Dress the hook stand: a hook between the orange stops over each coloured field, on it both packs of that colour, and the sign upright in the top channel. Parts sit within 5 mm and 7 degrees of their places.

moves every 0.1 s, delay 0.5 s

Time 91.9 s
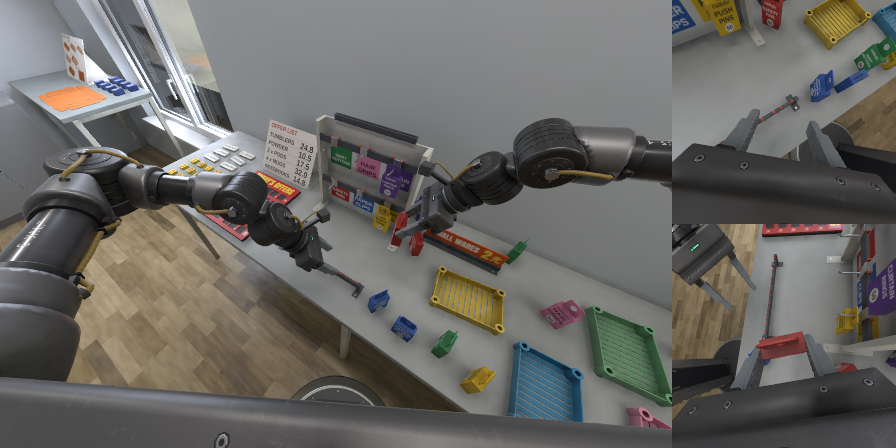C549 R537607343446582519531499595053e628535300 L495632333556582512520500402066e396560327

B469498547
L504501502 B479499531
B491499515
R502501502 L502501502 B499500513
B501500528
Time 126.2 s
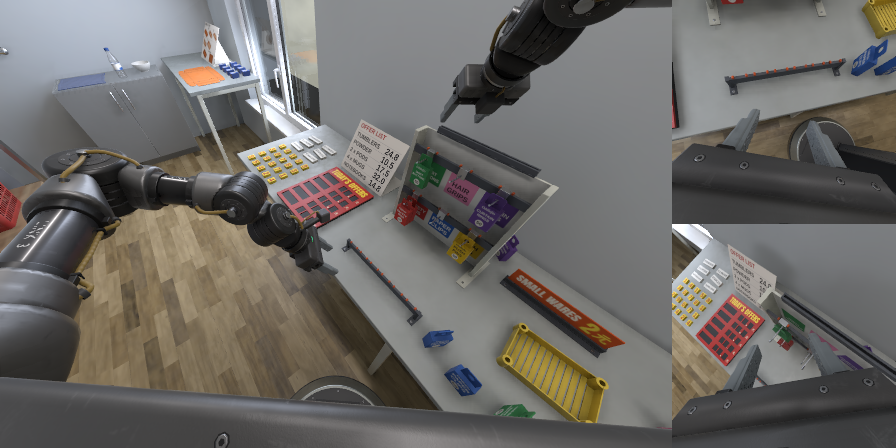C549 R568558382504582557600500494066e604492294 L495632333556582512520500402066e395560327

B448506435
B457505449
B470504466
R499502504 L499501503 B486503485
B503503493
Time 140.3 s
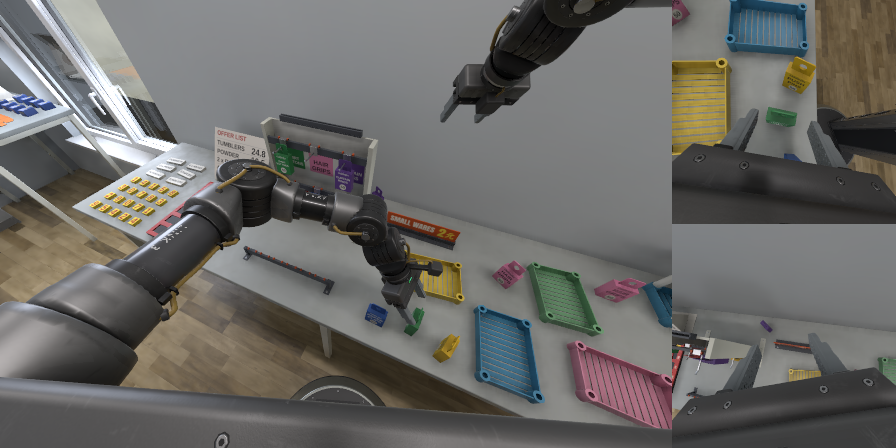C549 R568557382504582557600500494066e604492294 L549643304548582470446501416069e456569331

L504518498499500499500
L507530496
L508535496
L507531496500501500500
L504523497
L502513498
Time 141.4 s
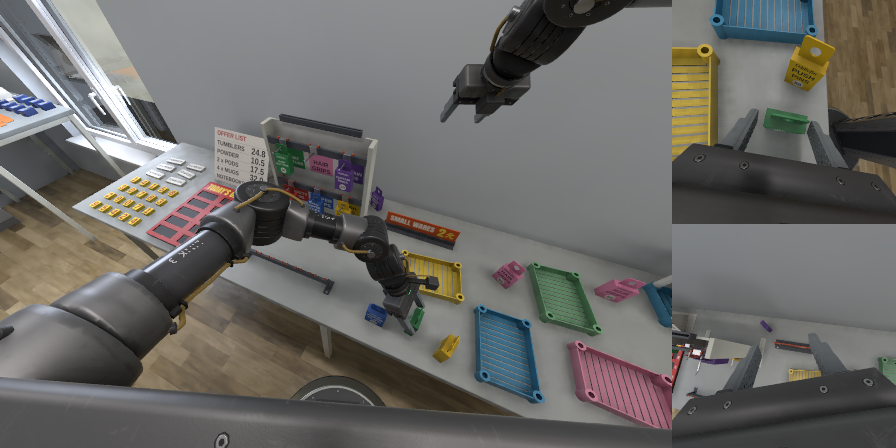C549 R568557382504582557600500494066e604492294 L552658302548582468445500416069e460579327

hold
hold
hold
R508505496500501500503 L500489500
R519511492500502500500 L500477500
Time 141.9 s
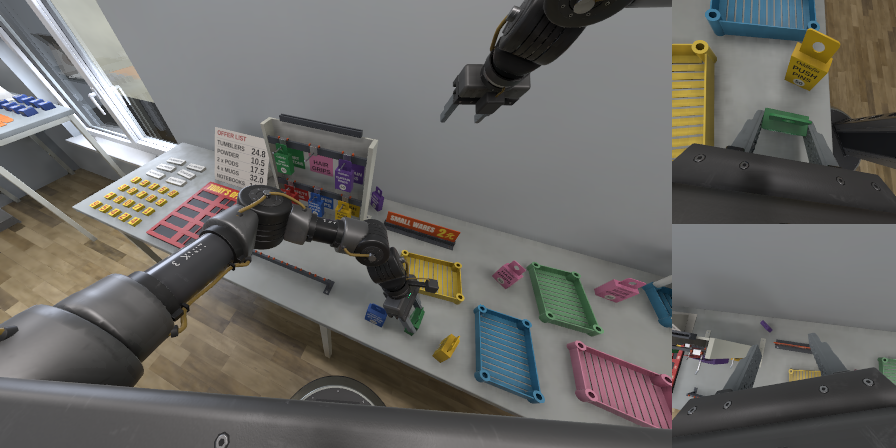C549 R568557382504582557600500494066e604492295 L553660302548582468445500416053e461580326

R536520485500503500500 L497461503500498500500
R549526480500504500500 L492453507500496500500
R557531476500505500500e550529480 L480454518500490500500e469470515
R557532475500505500500e552537479 L469464529500485500500e456476514
R556533476500505500500e550540476 L458474537499480500500e445484512
R556533477500505500500 L453479541499478500500
R557532476500505500500 L451482542500478500500
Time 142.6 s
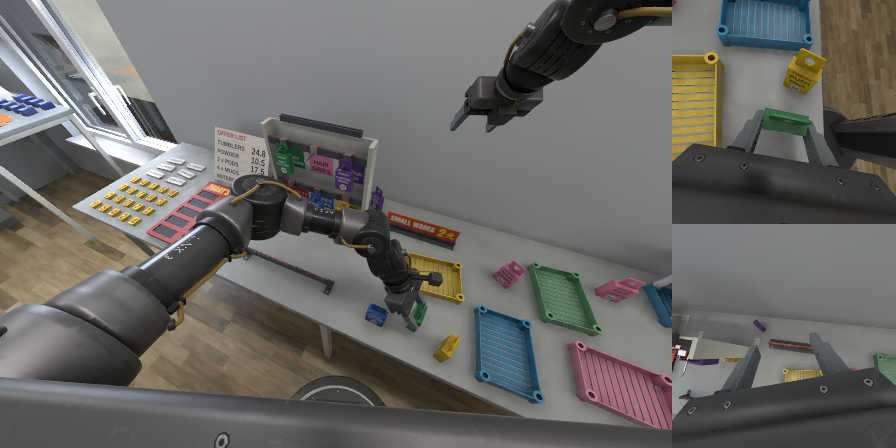C549 R578562378505582557600500491069e610494292 L552650303549582469447500415053e460575328

R558532475500505500500e537540466 L451481544500477500500
R558532475500505500500 L452482542500477500500
R559534475500505500500 L451482543500477500500
R557532476500505500500 L451482543500477500500
R558533476500506500500 L449482544500477500500
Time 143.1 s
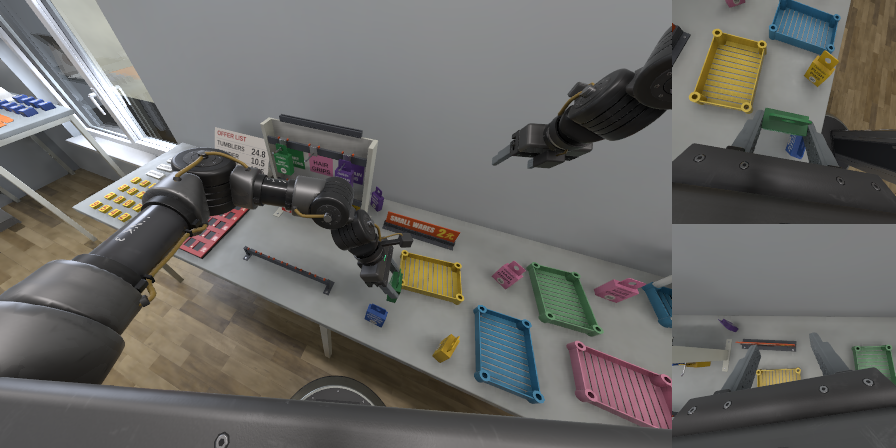C549 R606579366510582557599500483069e634511281 L534634318556582485474499403053e438565334

R557532476500506500500 L450482542500477500500
R558532475500505499500 L450482542500477500500e461481488
R558532475500505499500e508519478 L450482543500477500500e466482487
R557533475500505500500e508524469 L450482543500477501500
R556531476501505500500e507525471 L449482543500477501500
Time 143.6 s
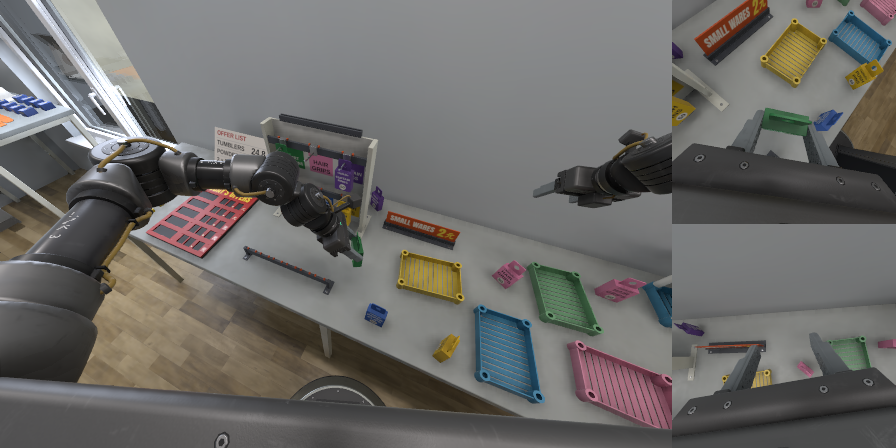C549 R635595354514582556597500475069e650530263 L510625340558581507514500401053e411559333

R559534474500506500500e505524474 L447483543500477500500
R559532476500505500500 L449481542500477500500
R557532476500505500500 L449482542500477500500
R557532475500505499500 L448481543500476500500
R557532476500506499500 L448483543500477501500
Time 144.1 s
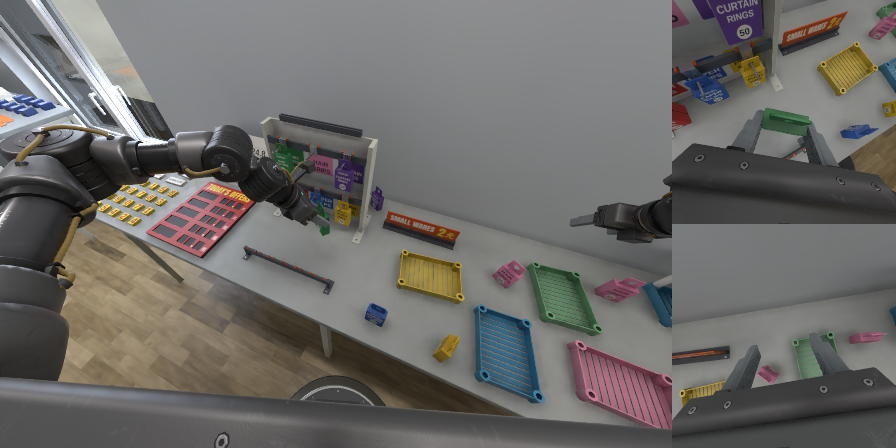C549 R663611343519582554594500466069e656543246 L485616361550582529550500414053e392551327

R555534477500505500500 L455484545500479501500
R549534480501504500500 L465485546500481501500
R536530485501503500500 L480491539500487500500
R521523492500502499500e498508512 L494495529500493500500
R509514497e498507509 L501498517
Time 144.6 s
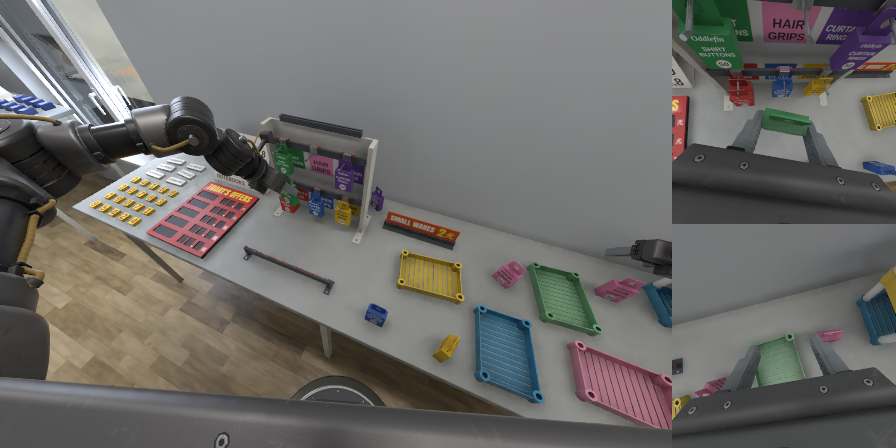C549 R692627330524582552591500458069e657551238 L459607382535582546580499440053e382545321

R502507499e499506503 L502499509
R499503499
hold
L501499500501500500500
hold
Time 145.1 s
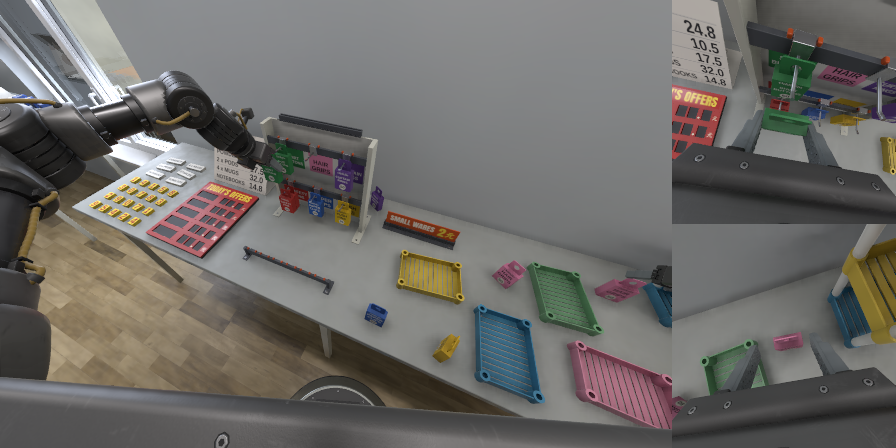C549 R710641322527582551589500453069e656554243 L447602400524582552592499460053e385542322

hold
hold
R501508502500501501500 L502500503
R502518504 L504501508501500500500
R504530506 L506503511
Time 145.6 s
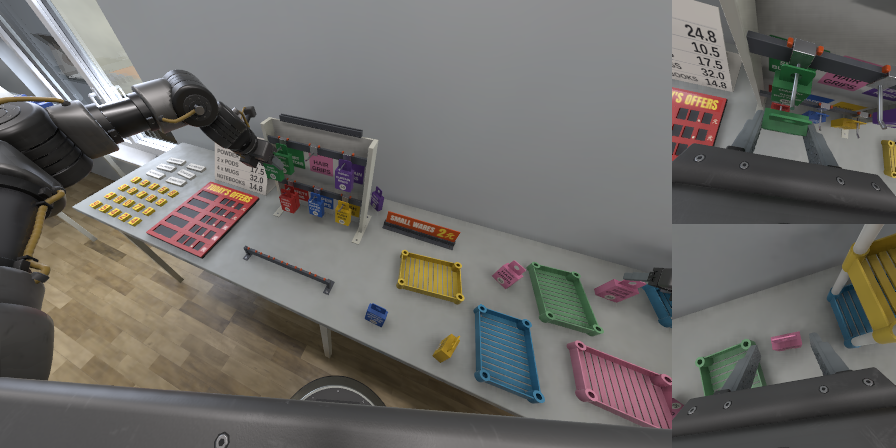C549 R710643322527582551588500453069e656556244 L448602402523582552592500460053e387542324

R504536507501500500500 L506505511
R503533506 L505505510
R501523504 L504505508
R501512502 L502504506
R500506501 L500503504
L500501502
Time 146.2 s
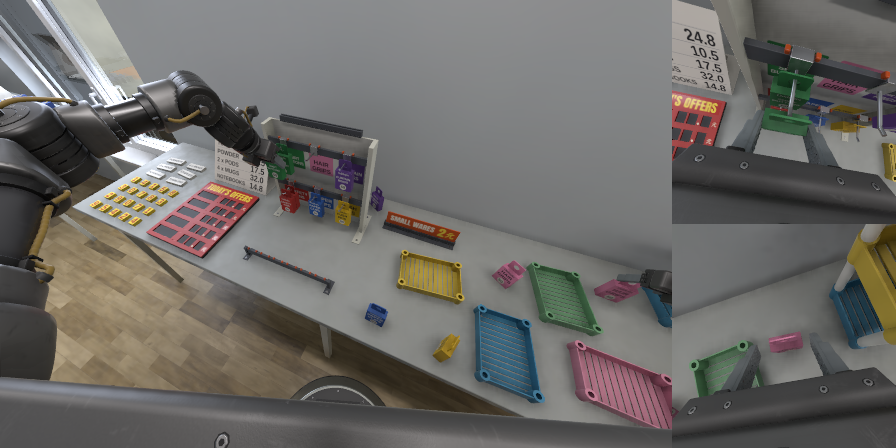C549 R711649324527582550588500452069e656558249 L449603405523581553592500460053e390542325

hold
R500500500
hold
hold
R499500500500500500482 L500500500500500500513
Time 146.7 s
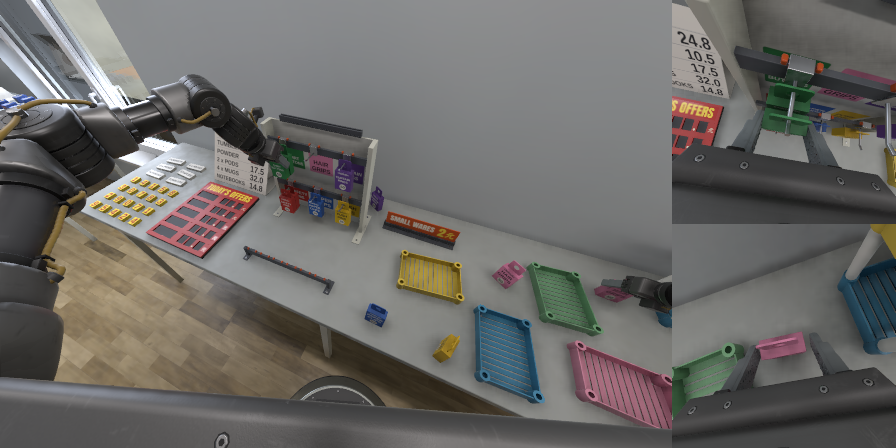C549 R712660326527582551588501452069e653566257 L451605408523581553592500460053e393544327

hold
hold
hold
R500494500 L497499494
R501484500 L493498485
R499469501 L489497471
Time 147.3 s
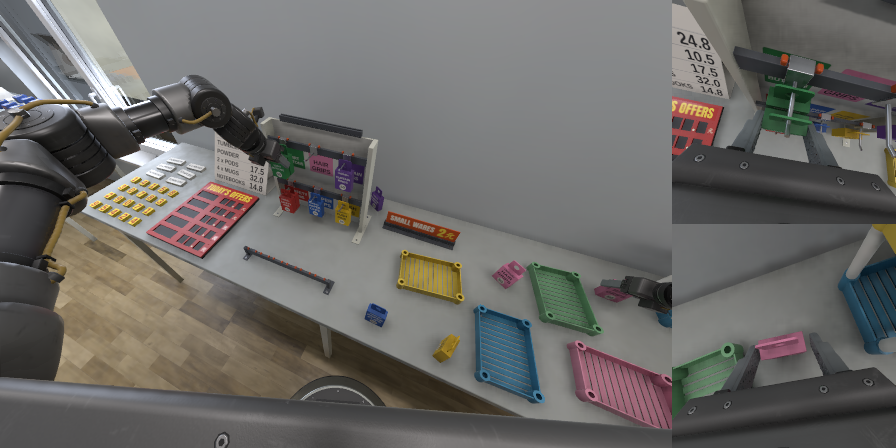C549 R712660326527582551588501452067e653566257 L451605408523581553592500460055e393544327

R495454501 L486496457e468494482
R484448506500499500500 L492498445500498500500
R471449512500498500500 L503502438499496500500
R459457519500496501500 L515505438499496500500
R451463524500495501500 L521508441499496501500
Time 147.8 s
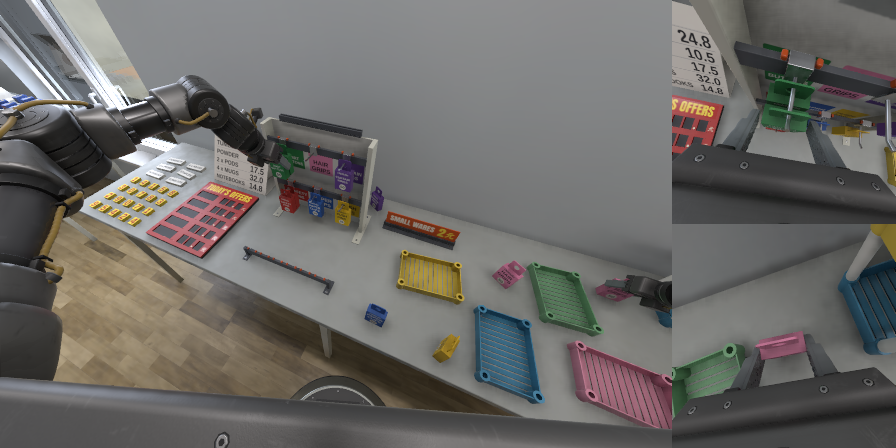C549 R712658326527582551588501452053e653564255 L450605406523581553592500460066e390544325

R446466526500495500500 L520508450499496501500
R445467526500495500500 L514506465499497500500e513490507
R444466526500495500500 L508503478499498500500e511487505
R444466526500495500500 L504502488e506486502
R445467526499495500500 L502501494e504491501
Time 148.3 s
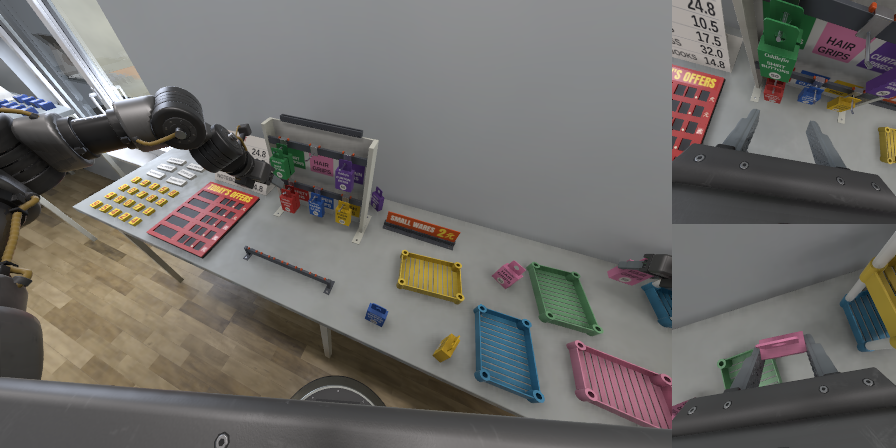C549 R703635330526582552589501455053e657554244 L450605381521581554593500464066e380542319

R449470524499495500500 Le502494500
R457475520500496500500
R469482514 L500500500
R482489508500499501500
R490494504
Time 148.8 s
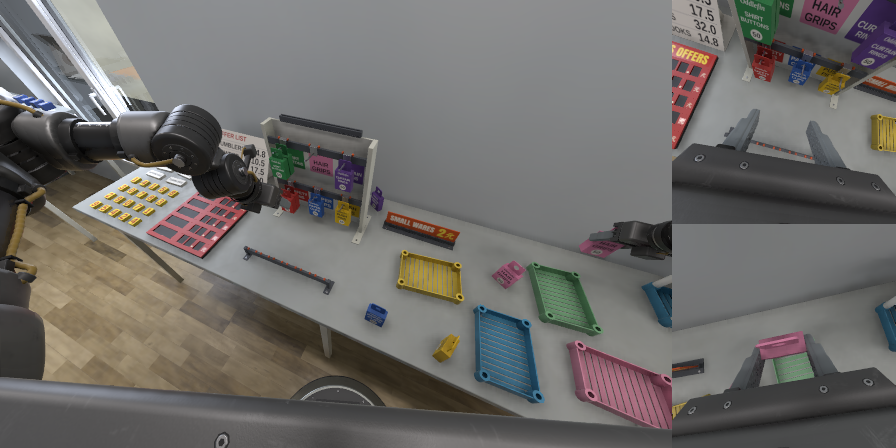C549 R675618343521581554593501462053e656550245 L456607364518582555595500468066e384538321

R496497502
R499499501500499500500
hold
hold
hold
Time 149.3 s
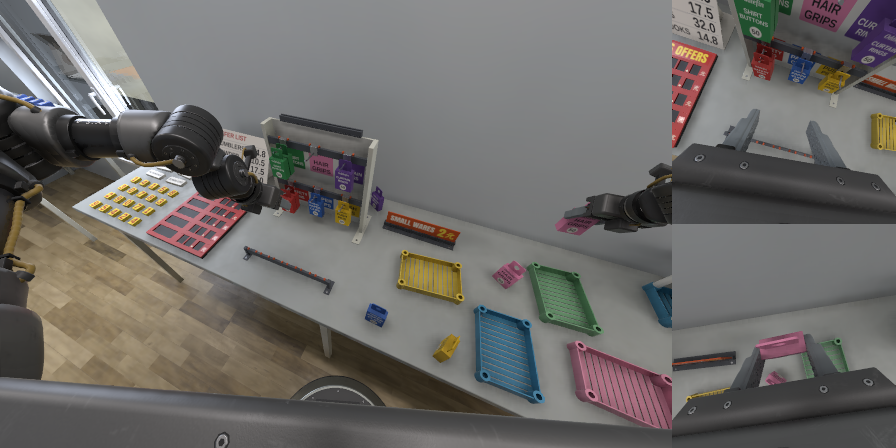C549 R657607351519582555594500467053e655546253 L456607363518582554595500468066e384536321

hold
hold
R500500499
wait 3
B500500495
B500500481
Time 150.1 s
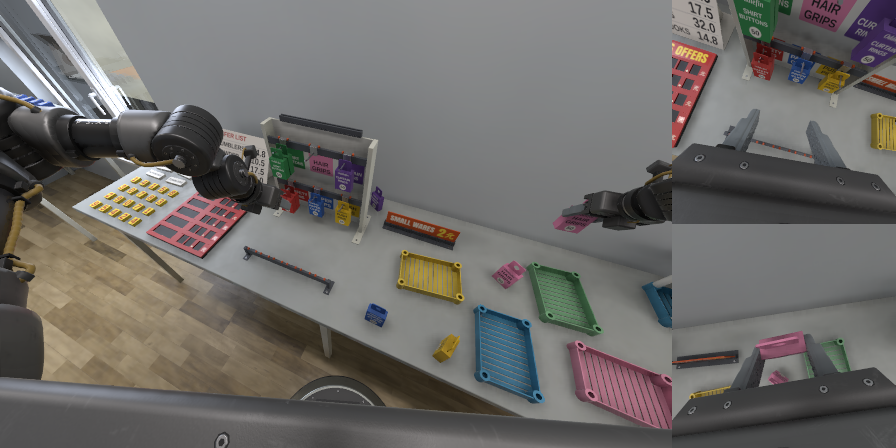C549 R656607351518582555595501468053e655545254 L456607364518582554595500468066e384536321

R501500499 L501500500 B500500462
B500500449
R503501498 L504499499 B500500448
B500500459
L499500500 B500500477
B496500489
R495498502 L495501500 B486500483
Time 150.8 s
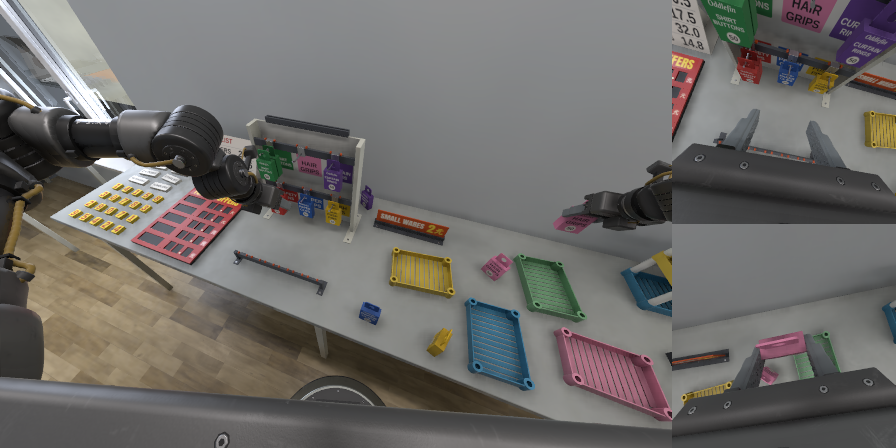C549 R656607351518582555595500468053e655545256 L456607363518582554595500468066e383536318

R499499499 L498500499 B472501465
B460502448
R506498490 L505494493 B451503437
L504495494 B448503434
B449503436
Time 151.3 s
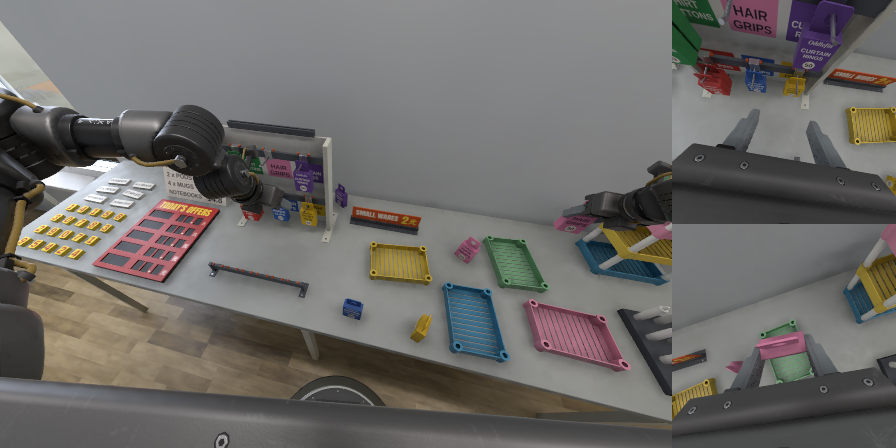C549 R656607351518582555595501468053e655545254 L456608363518582554595500468066e384536321

B455502443
L496503503 B464502455
R498501504 B476501470
R500502503 L500501502 B490500488
R498502506 L498502503
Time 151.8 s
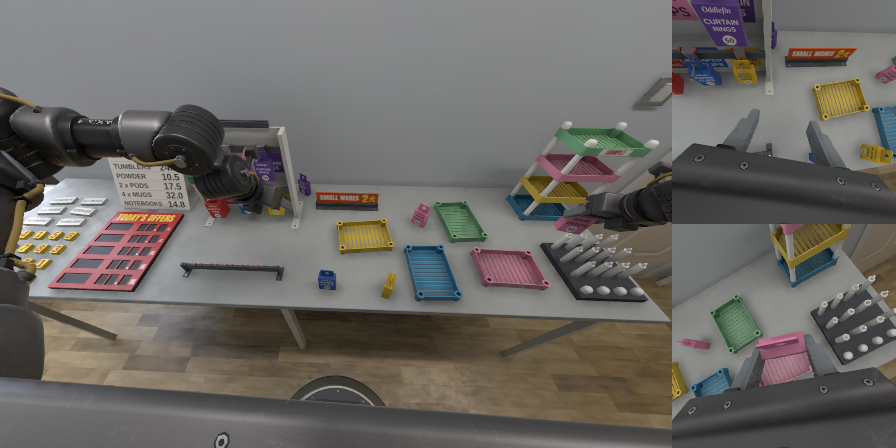C549 R656607351517582555595501468053e653546261 L456607364518582555595501468066e381536322

hold
hold
hold
hold
hold
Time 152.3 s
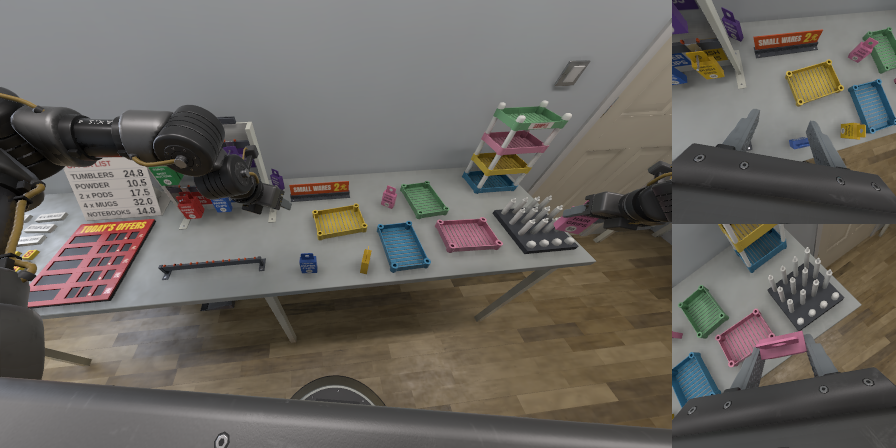C549 R656607352517581555595501468053e654546254 L456607364518582555595501468066e384536323

hold
hold
R499499500
hold
L501500499500501500503
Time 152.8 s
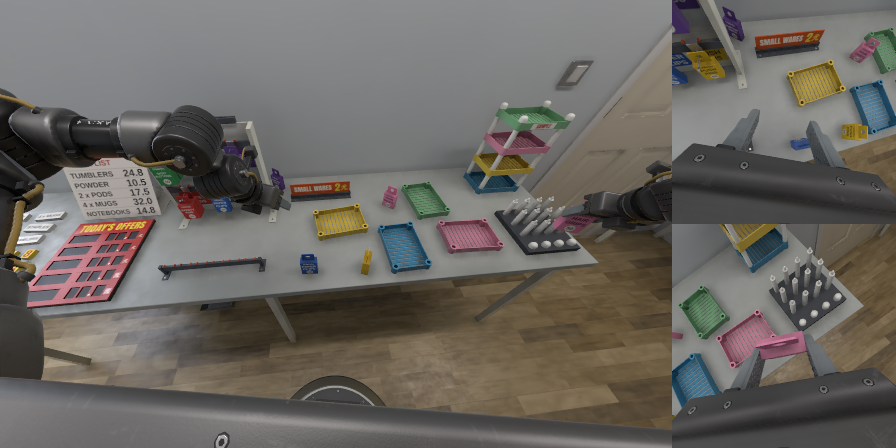C549 R656607352518582555595501468053e654545254 L456607364518582554595500468066e384536322

R500500500 L506503499501504500500
L513507499502509499500
L526512497504517498500
L536516496505524497500
L542519494506528496500
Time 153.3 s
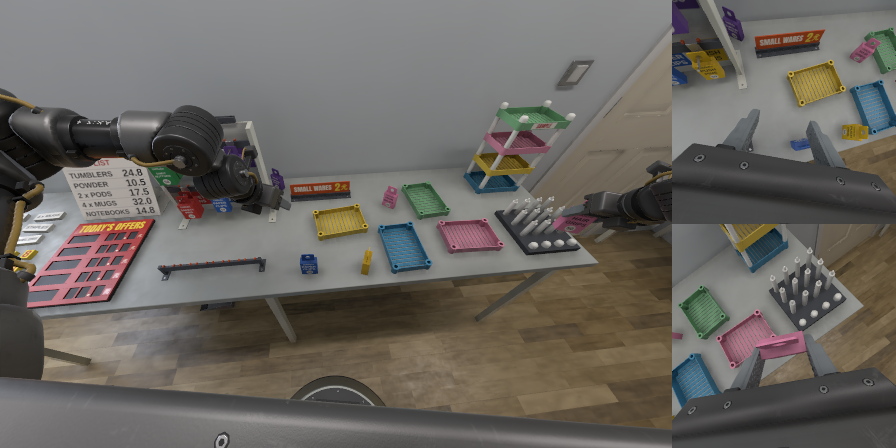C549 R656607351518582555595501468053e655545254 L456607364518582554595500468066e384536321

L544519493506530495500
R500500500 L545519493506531494500e498535498
L545520492505531494500e503531501
L545520491504531493500
L545520490503531493500
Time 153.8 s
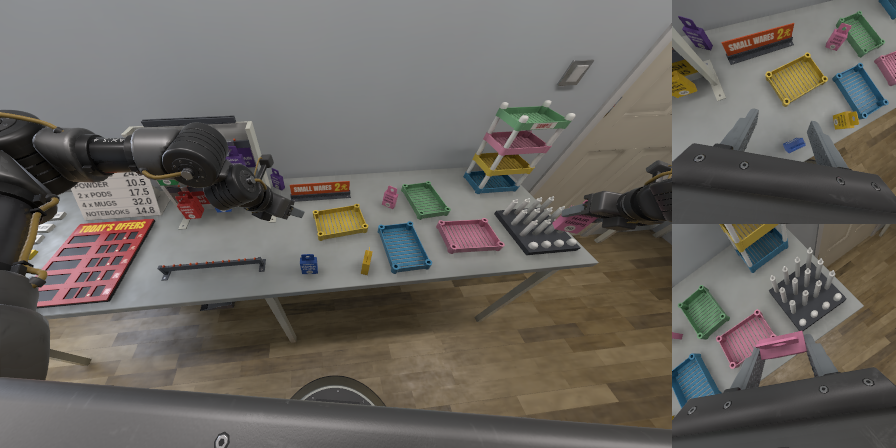C549 R656607352518582555595501468053e655545254 L467613362534579552583500445069e383544322

L544519490503530492500
L544520490503530492500
L543520489502530492500
L542520489501530492500
L538522489499528493500
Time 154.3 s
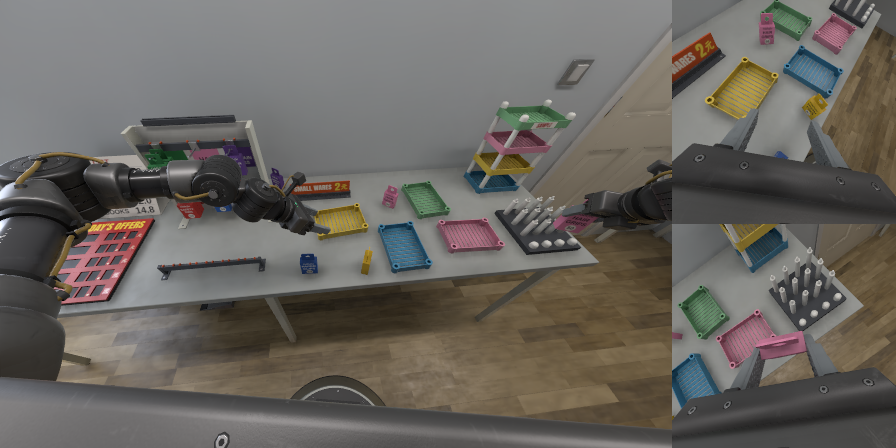C549 R656606351518582555595501468053e655545254 L489622359563571532545500411069e385559322

L533523491499525494500
L524520494499518495500
L514517496500511497500
L505512497
L501507498
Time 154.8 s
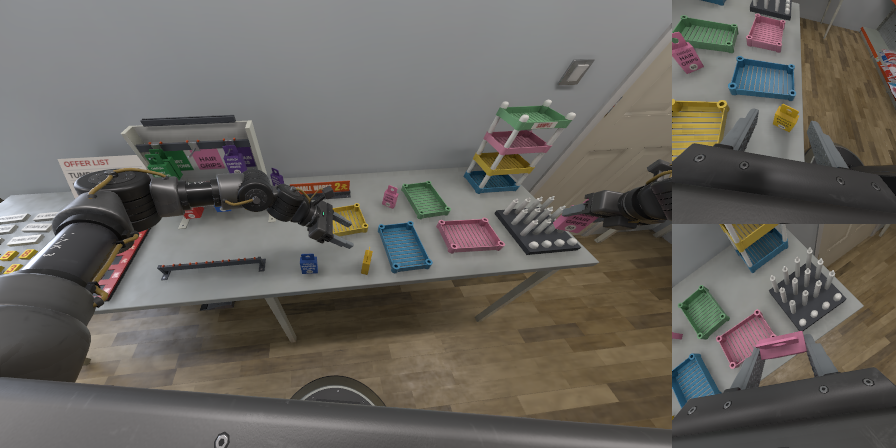C549 R656606351518582555595501468053e655545254 L510632354579561497496500400069e399570327

L499503500500500500500
hold
hold
hold
hold
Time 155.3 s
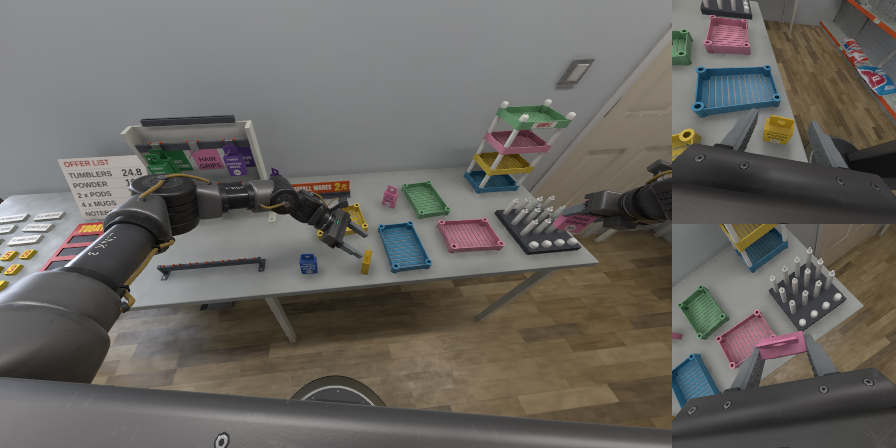C549 R656606351518582555595501468053e655545253 L519641351580556478473500404069e415576330

hold
L502508499
L505519498
L509531497
L511536497
L510533498
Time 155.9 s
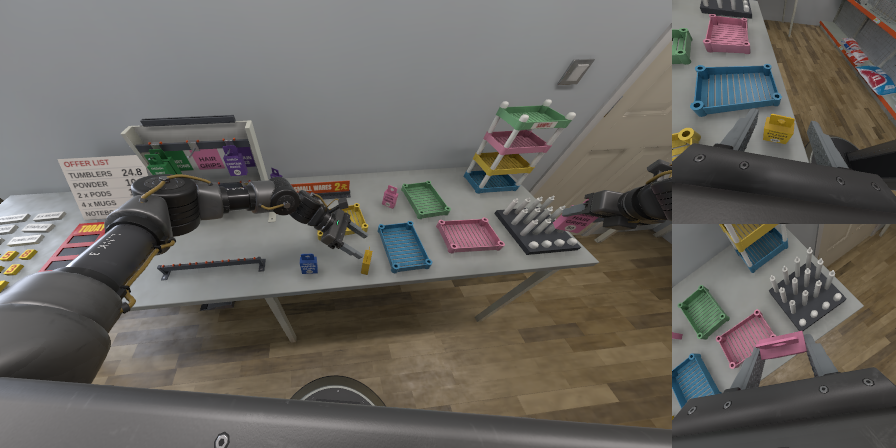C549 R656606352518582555595501468053e655545254 L519641351580556478473500404069e415576330

L507525498
L504514499
L501507499500500500482
hold
L500501499
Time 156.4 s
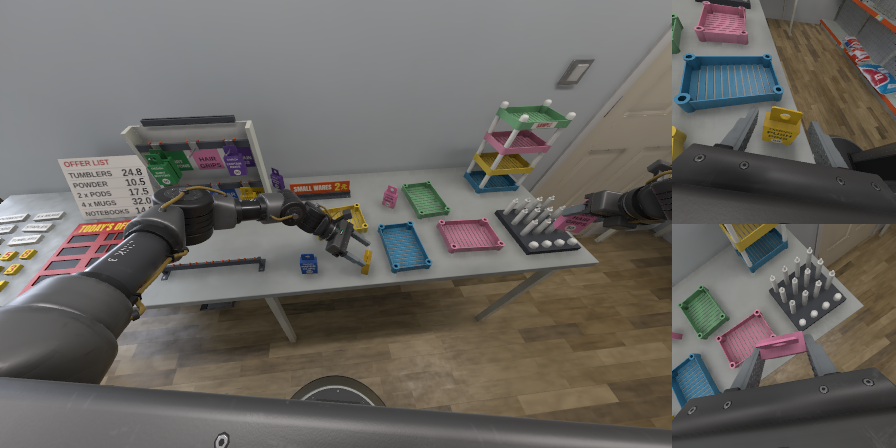C549 R656606351518582555595501468053e655545253 L522653350580556478473500404069e420582329

hold
hold
L500500500
hold
hold
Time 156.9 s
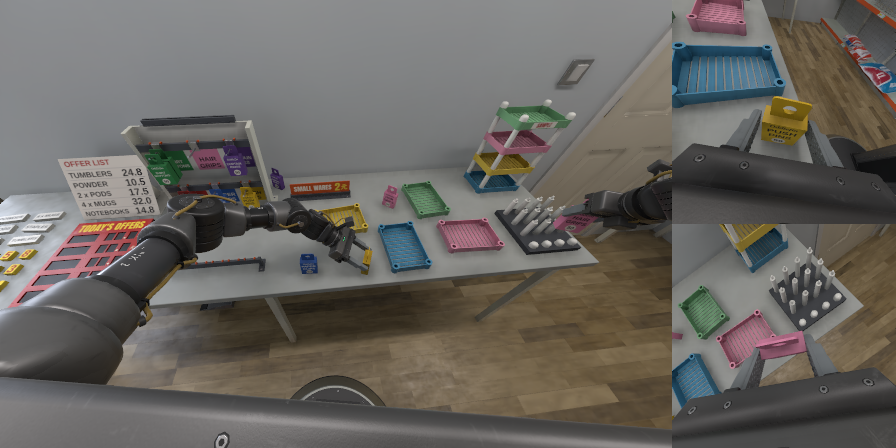C549 R656606352518582555595501468053e655545254 L524659350580556478473500404054e425587328

L500490500
L499479500
L496463501500498500500
L491456503500495500500
L480461509500489500500
L468475514500483500500
L456488519500476499500
L450496521500473499500e444504478
